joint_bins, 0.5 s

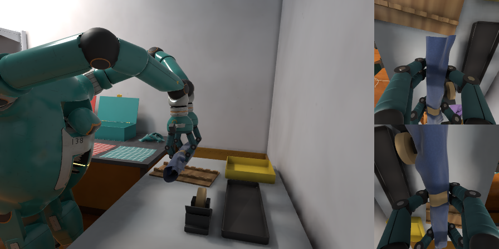R joints 117 31 -102 81 109 -68 -107, 508 5 167, 10 -1 -100, -99 9 -10, 13, tips 0 -15 145, 12 15 146, -12 15 146. L joints 122 47 -116 93 -66 57 54, 514 113 169, 11 -1 -99, 99 -7 11, 9, tips 0 13 145, 12 -13 146, -12 -13 146. Torso joints 477. Base. Camera 640 -789 420, -15 98 -17, 99 15 5

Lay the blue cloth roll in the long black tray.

128 128 128 127 128 128 128 0 128 128 128 128 128 128 128 128 128 128 128 128 127 128 128 128 0 128 128 128 128 128 128 128 128 128 128 137 128 128
